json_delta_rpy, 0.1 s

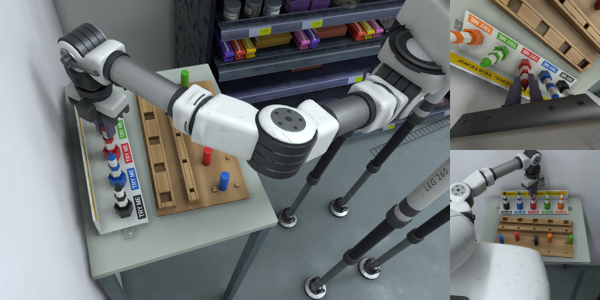R 831 -130 117, 0 1 -100, -72 69 0, 16. Base. Camera 787 392 776, -25 -52 -82, -95 28 11

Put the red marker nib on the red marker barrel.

{"arm": {"position": {"x": -0.8, "y": -0.2, "z": -0.1}, "rotation": {"roll": -0.1, "pitch": 0.1, "yaw": -12.0}, "grip": 0.07}}
